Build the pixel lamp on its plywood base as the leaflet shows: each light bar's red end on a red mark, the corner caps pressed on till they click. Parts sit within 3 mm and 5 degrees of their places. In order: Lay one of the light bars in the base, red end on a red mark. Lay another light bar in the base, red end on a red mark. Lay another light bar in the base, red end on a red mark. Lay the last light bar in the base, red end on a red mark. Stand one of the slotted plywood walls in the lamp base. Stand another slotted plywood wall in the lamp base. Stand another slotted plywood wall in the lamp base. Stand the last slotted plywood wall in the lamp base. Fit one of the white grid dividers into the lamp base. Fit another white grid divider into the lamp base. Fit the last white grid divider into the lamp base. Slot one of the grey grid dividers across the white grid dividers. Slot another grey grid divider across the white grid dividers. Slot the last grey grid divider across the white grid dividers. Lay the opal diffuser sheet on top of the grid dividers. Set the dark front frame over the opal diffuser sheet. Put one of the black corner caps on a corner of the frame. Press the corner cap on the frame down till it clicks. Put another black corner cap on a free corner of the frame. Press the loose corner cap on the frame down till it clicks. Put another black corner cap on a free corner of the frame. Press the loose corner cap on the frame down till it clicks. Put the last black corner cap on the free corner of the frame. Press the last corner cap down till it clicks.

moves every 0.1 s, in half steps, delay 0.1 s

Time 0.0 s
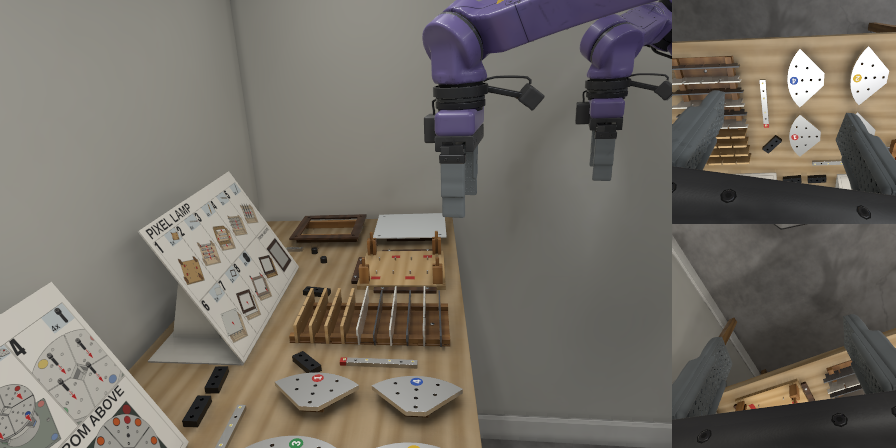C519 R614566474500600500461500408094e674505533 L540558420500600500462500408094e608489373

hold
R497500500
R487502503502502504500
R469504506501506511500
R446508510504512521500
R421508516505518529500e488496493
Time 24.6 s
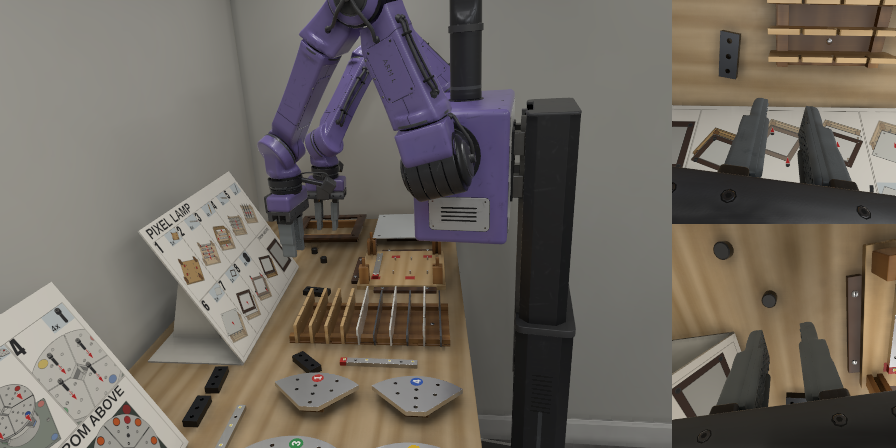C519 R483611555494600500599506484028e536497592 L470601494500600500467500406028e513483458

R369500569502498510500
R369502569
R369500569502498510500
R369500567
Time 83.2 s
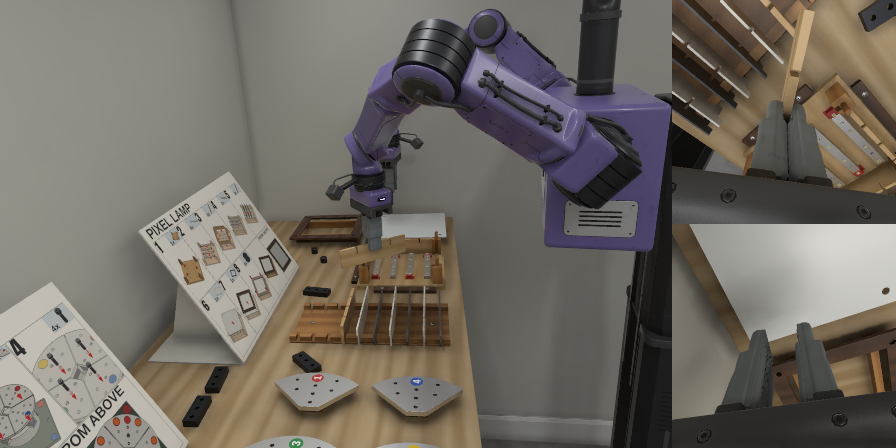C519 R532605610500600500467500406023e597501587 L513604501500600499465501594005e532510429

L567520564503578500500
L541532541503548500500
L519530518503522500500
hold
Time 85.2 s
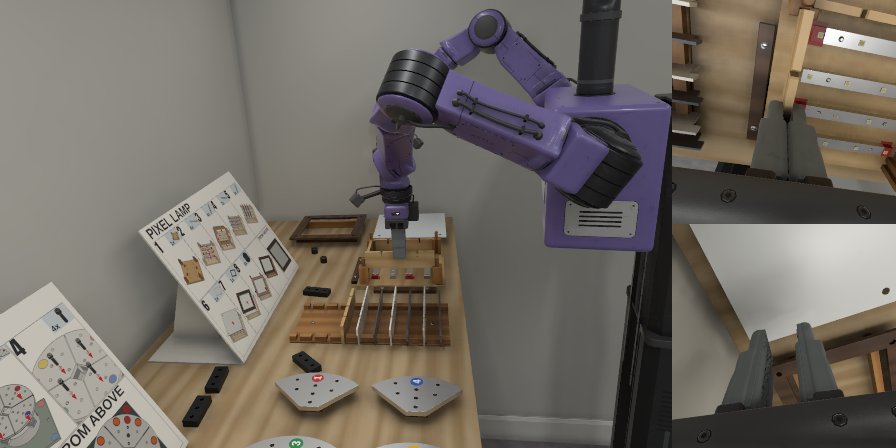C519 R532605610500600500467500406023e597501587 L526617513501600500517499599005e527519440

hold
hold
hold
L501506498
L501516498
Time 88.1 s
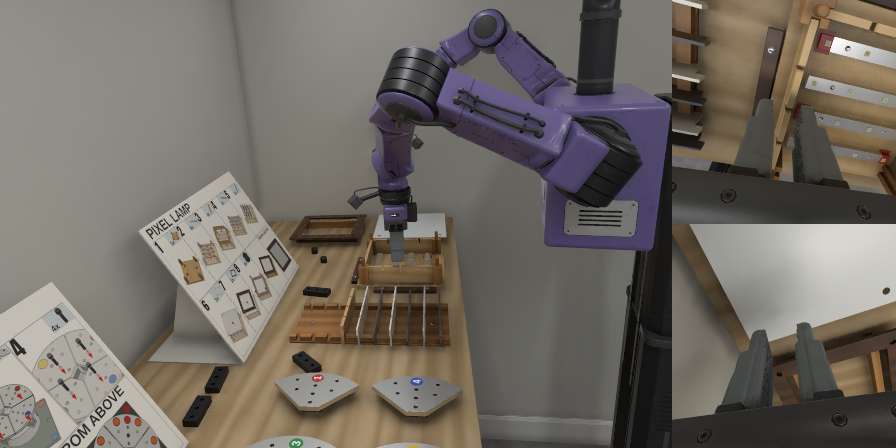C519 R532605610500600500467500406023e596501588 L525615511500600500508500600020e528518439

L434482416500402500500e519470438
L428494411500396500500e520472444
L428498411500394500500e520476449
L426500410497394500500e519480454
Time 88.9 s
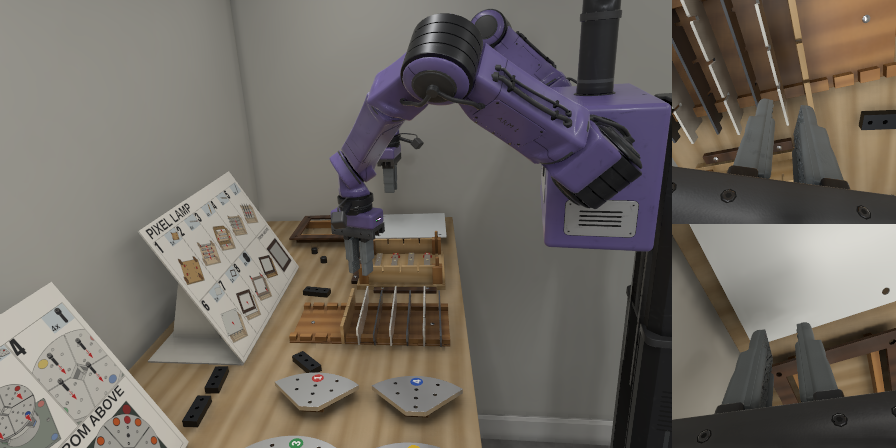C519 R532605610500600500467500406023e597501588 L502611483500600500413500549020e534509422

L461546450500442500500
L479548472500468500500
L492536491
hold
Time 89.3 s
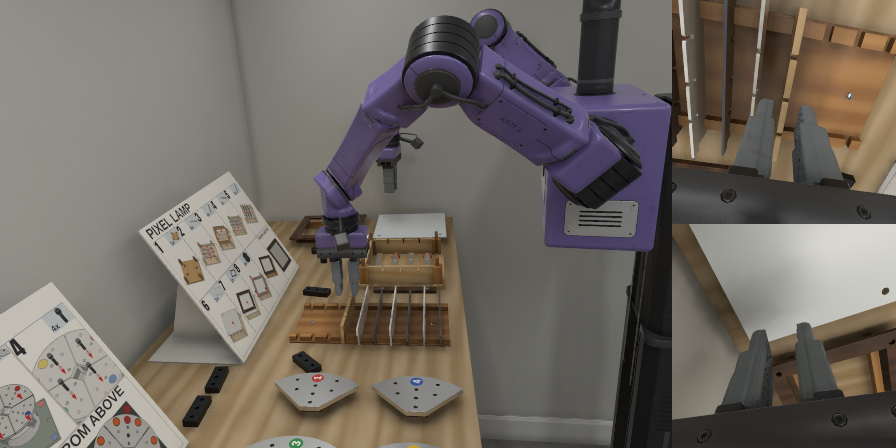C519 R532605610500600500467500406023e597501588 L496618475500600500402500518020e534510421

hold
hold
L501518498
L500536500e485520509
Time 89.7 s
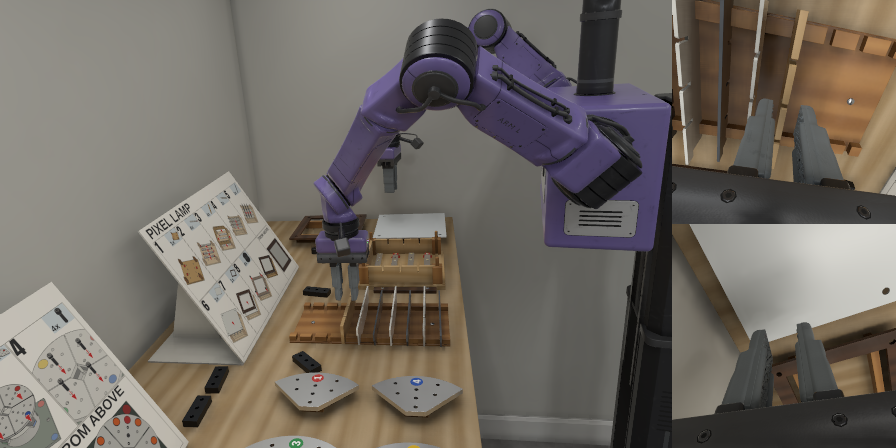C519 R532605610500600500467500406023e597501588 L496619475500600500401500517020e533511422

L500548500498500499500e482526513
L500546500e482524513
L500530500e490514510
Le495506503
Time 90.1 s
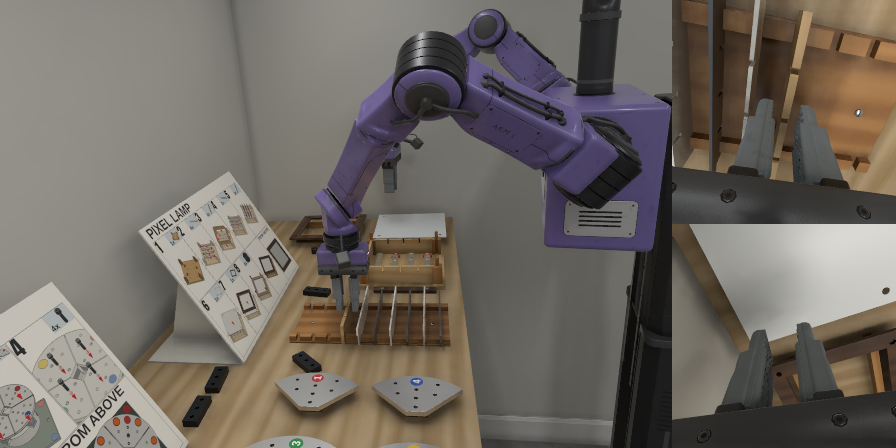C519 R532605610500600500467500406023e597501587 L496626475501600500401501517020e531514424

hold
hold
hold
L500500500500500500480
hold
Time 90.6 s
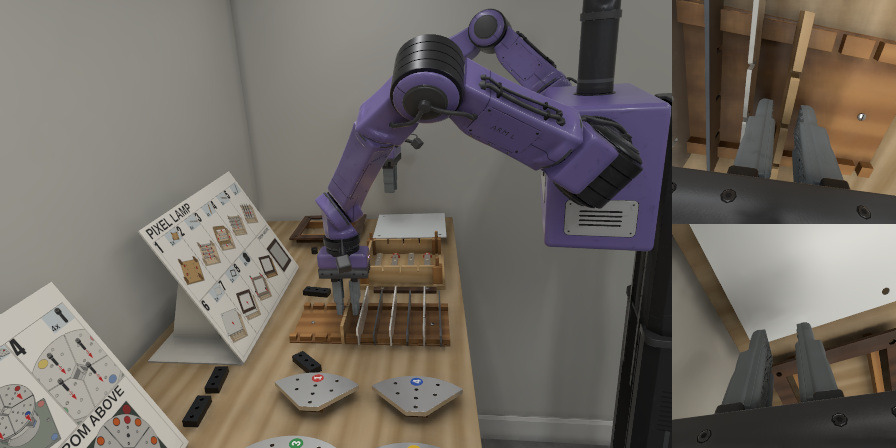C519 R532605610500600500467500406023e596501588 L496628475500600500401500517020e530515424

hold
hold
hold
hold
L500480500
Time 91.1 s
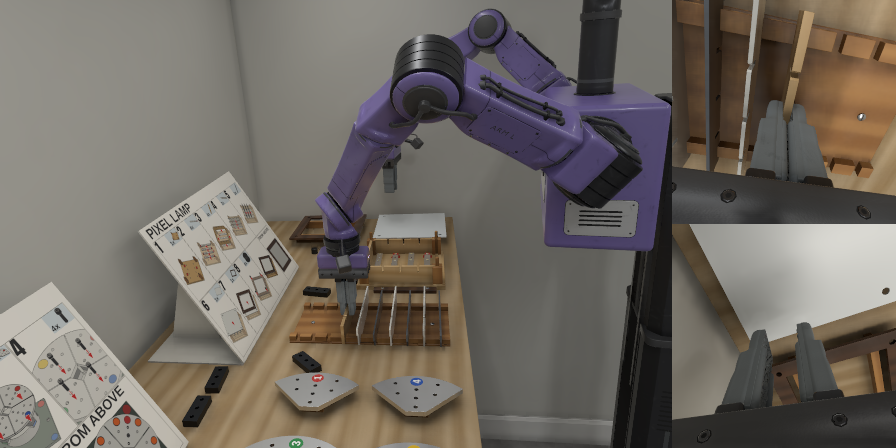C519 R532605610500600500467500406023e596501588 L496628475500600500401500517005e530515424

L500456500
L500418500
L505394504500504500500
L517390517500526500500
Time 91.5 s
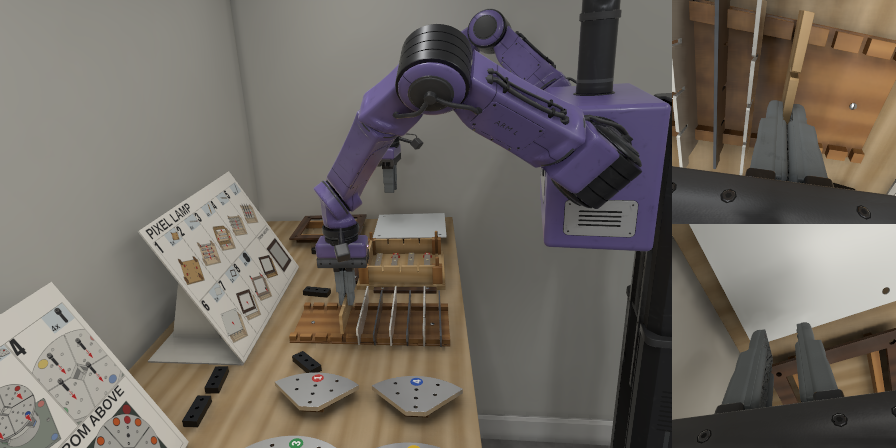C519 R532605610500600500467500406023e596501588 L496622475500600500401500517005e532512422

L535402533500554500500e529472474
L551436551500582500500e510492485
L561468562500600500500e494508498
L565492566500608500500e484516510
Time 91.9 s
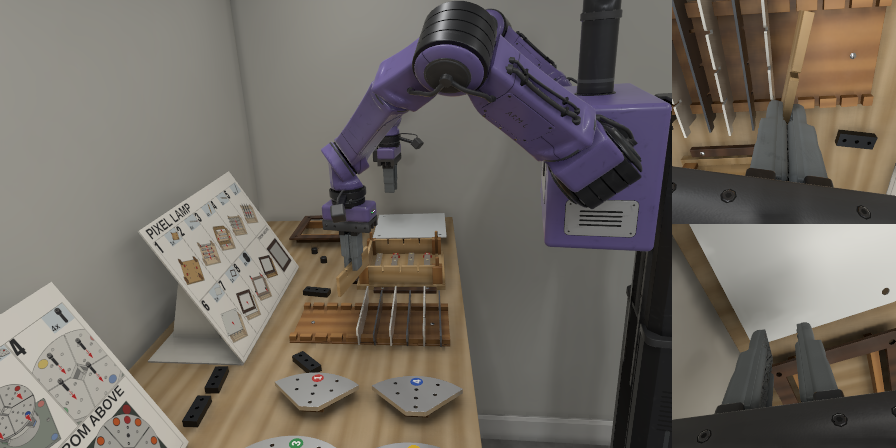C519 R532605610500600500467500406023e596501588 L501605480500600500411500546005e537506418

L568500568500610500500e481522518
L568500568500612500500
L568500568500612500500
L568500568501612498500
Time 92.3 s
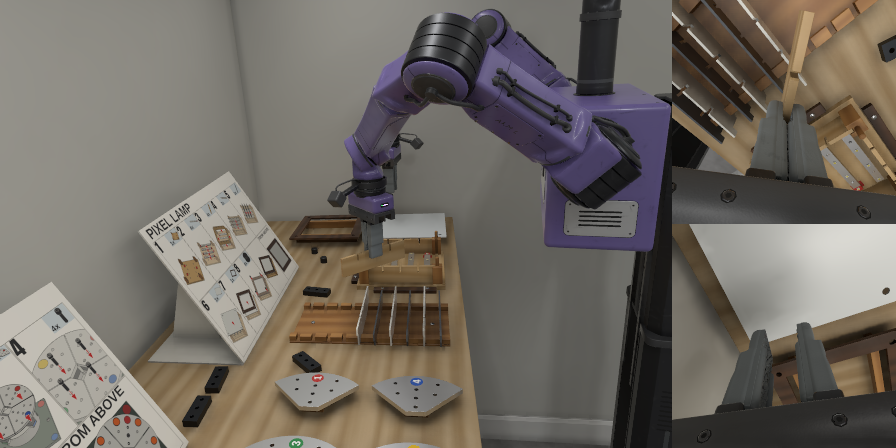C519 R532605610500600500467500406023e596501587 L512604491499600500456500590005e535509420

L568500568501612498500
L568500568501612498500e476528540
L568500568500612500500e476530545
L568500568500610500500e477534548
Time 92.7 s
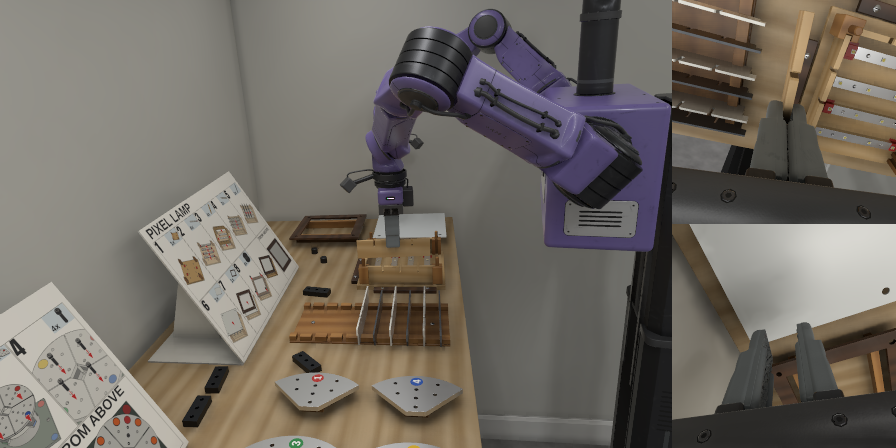C519 R532605610500600500467500406023e597501587 L524604503500600500518500598005e531512427

L567500570501610498500
L567500570501610498500
L568500568501612498500
L568500568500612500500
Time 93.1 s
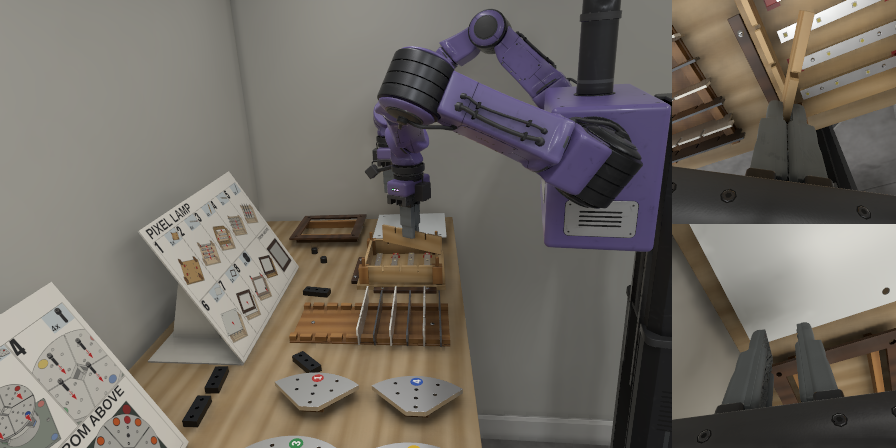C519 R532605610500600500467500406023e597501587 L535604514500600500573500568005e528518435

L567500567500612500500e490540566
L565502566501608498500
L561506562501600498500
L546520545501576498500
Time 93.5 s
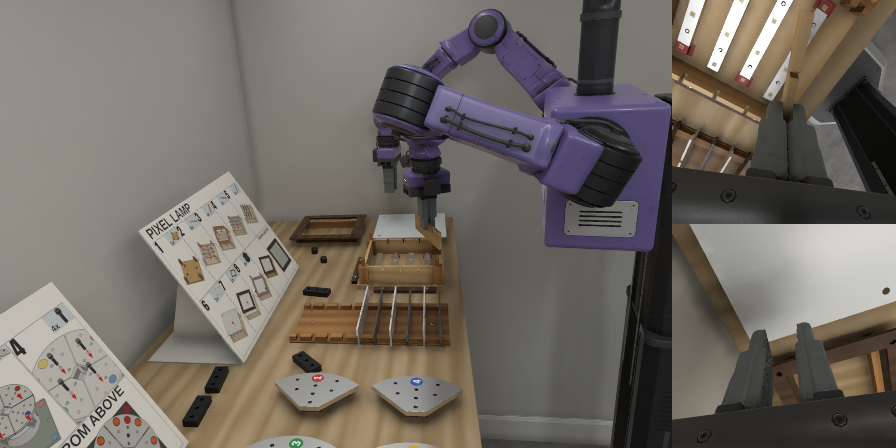C519 R532605610500600500467500406023e597501587 L545605525500600499599500512005e526524446

L531532528500548500500
L514530511500522500500
L505518504
hold
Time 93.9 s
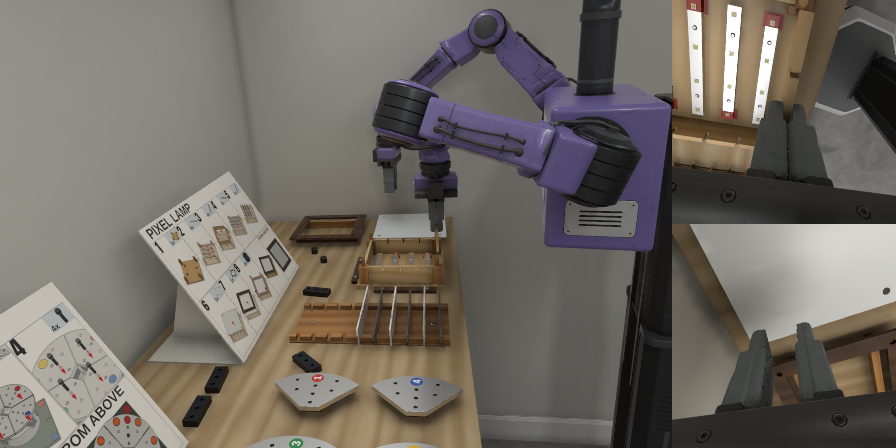C519 R532605610500600500467500406023e597501587 L551609530500600499599500484005e526529454

L500502500
hold
hold
L500512500503500500500
L498522499
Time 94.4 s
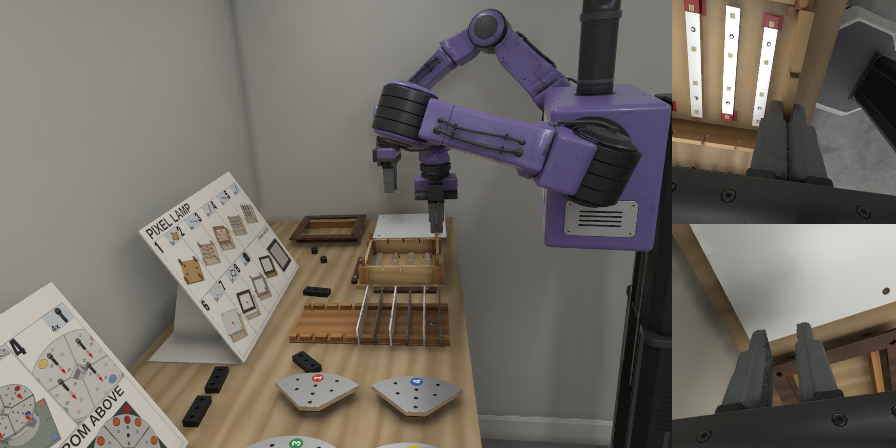C519 R532605610500600500467500406023e597501587 L551609530500600499599500483005e526530454

L500530497
L498526499
L500522500e496518505
L500516500
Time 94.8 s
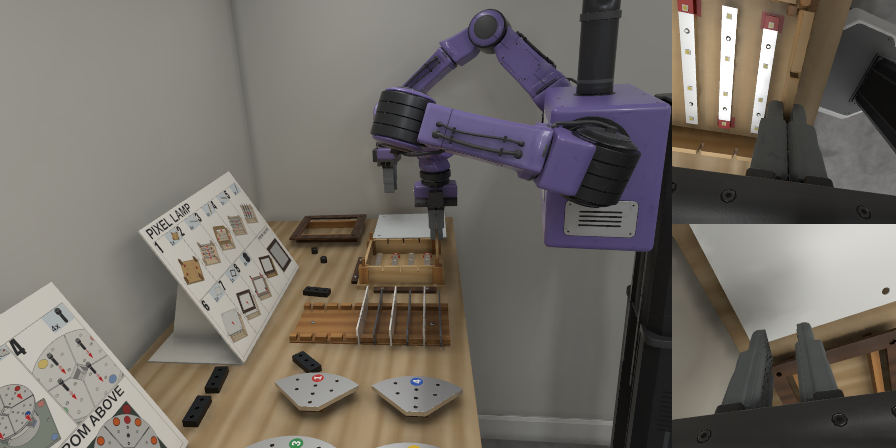C519 R532605610500600500467500406023e597501588 L550614530500600500599500483005e525532454

L500514500
L501512498
L500514500
L500514500
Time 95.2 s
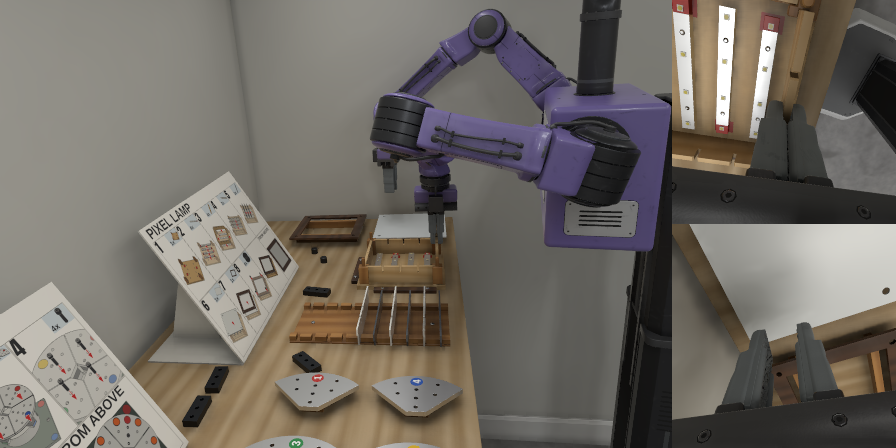C519 R532605610500600500467500406023e597501588 L550616530500600500599500483005e525534455

L500512500
hold
hold
hold
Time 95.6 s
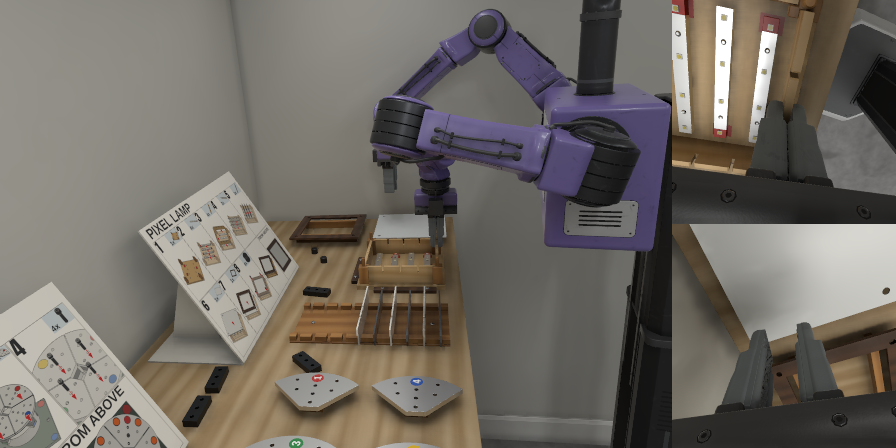C519 R532605610500600500467500406023e597501588 L550618530500600501599500483005e524535455

L500506500
L500514500
L500526500
L500532500
L500532500
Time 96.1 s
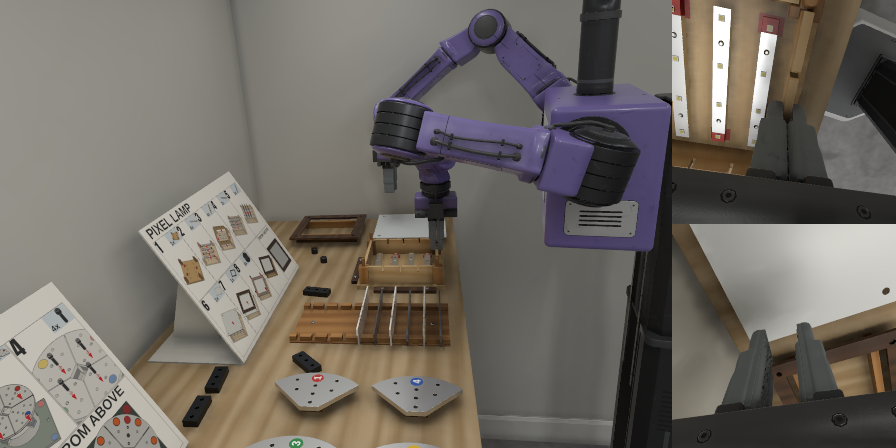C519 R532605610500600500467500406023e597501588 L550621530500600500599500483005e524536455

L500526500
L500518500
L500512500
L500508500
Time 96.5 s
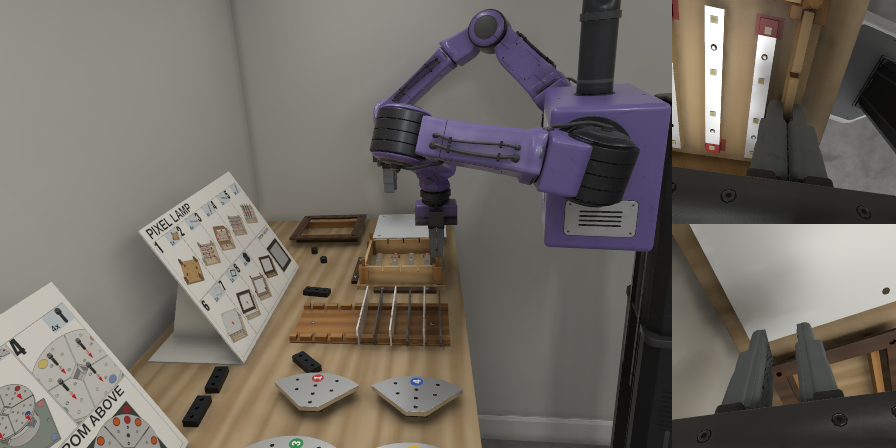C519 R532605610500600500467500406023e597501588 L550625530500600500599500483005e524538456

hold
hold
hold
L501500498500500500510
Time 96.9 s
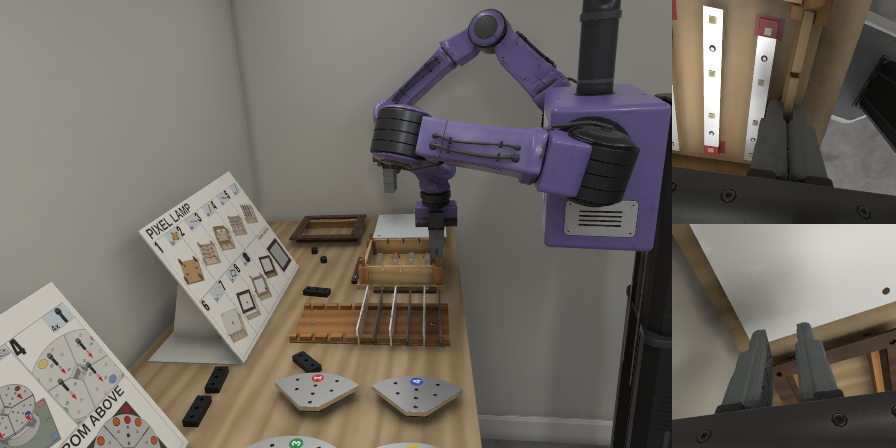C519 R532605610500600500467500406023e597501588 L550626530500600500599500483005e524539457

hold
hold
L500500500
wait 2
L500480500e498498493
L498458499500498500500e498484486
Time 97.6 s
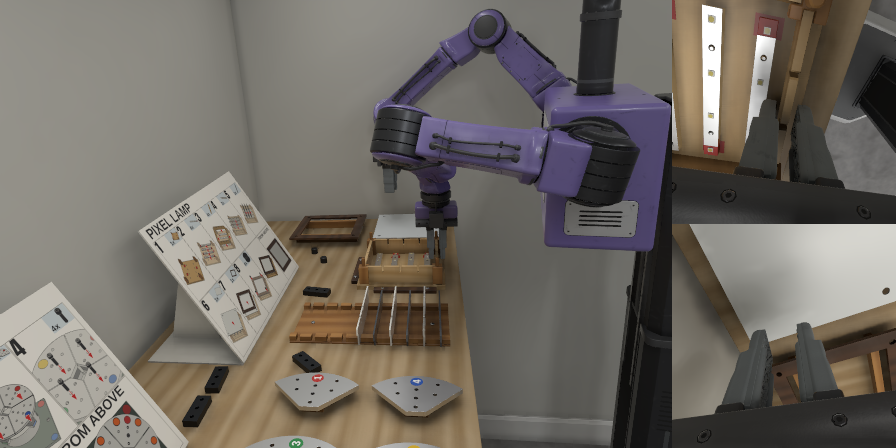C519 R532605610500600500467500406023e597501588 L550626530500600500599500483015e524539457

L492428491500486500500
L484414479500470500500
L469428462500442500500
L457456448500418500500
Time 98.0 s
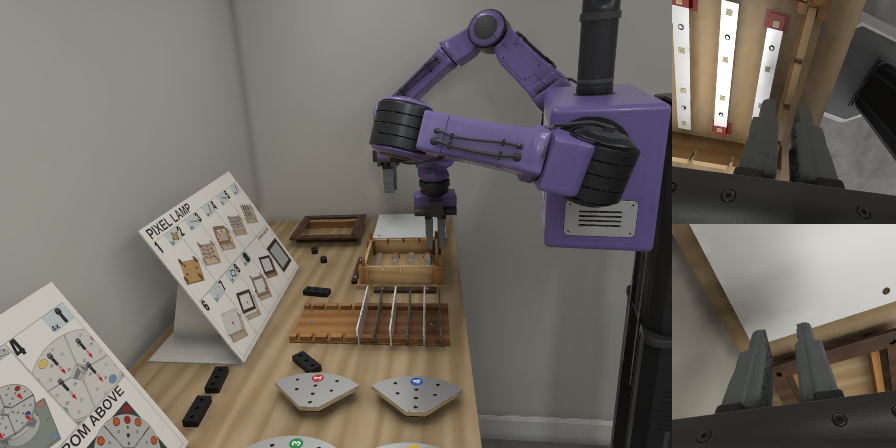C519 R532605610500600500467500406023e596501588 L549617529500600500599500489015e524534454

L448484437500402500500e503454436
L444496432500394500500e503464436
L444500432498392499500
L444500432498392499500
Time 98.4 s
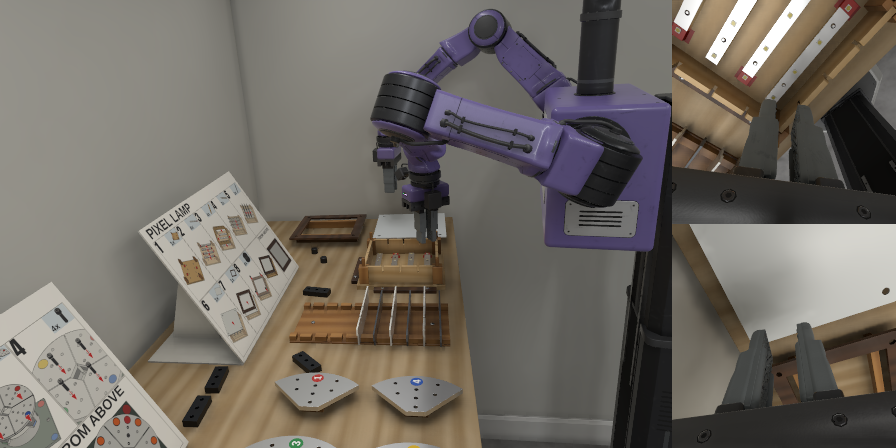C519 R532605610500600500467500406023e597501588 L543611521500600501595500531015e525525443

L445500435498392499500
L443498434500394500500
L444498432500394500500e517470447
L444500432500394500500e519472448
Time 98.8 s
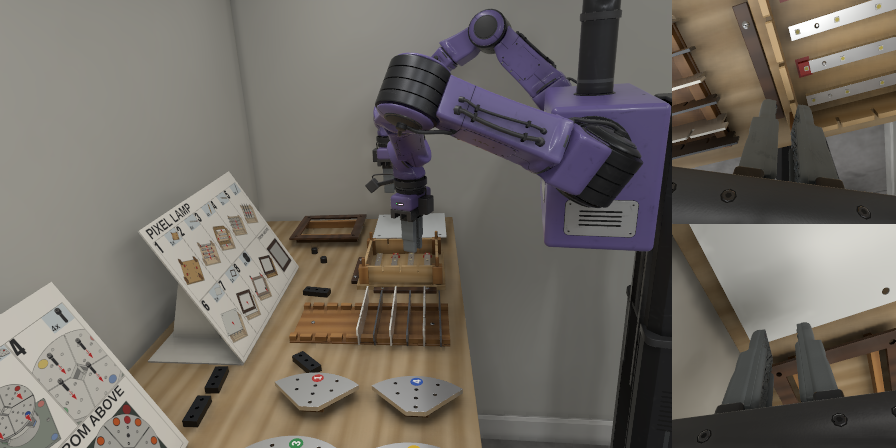C519 R532605610500600500467500406023e597501588 L533611509500600501553500585015e527519433

L444500432498392499500e518476453
L444500432498392499500e521474458
L445498435498392499500e521474461
L445500435499394502500e522476464
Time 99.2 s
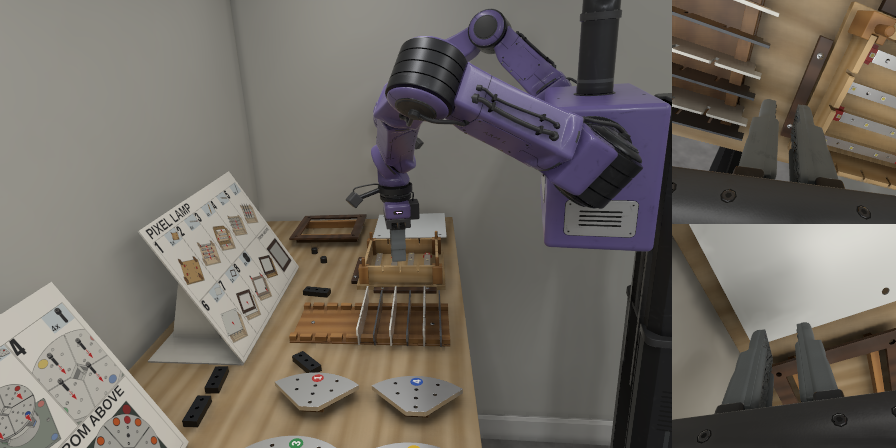C519 R532605610500600500467500406023e596501588 L523611498500600501495499600015e530514425

L445500435499394502500
L444500432499394502500
L444500432500392500500
L444502432498394499500
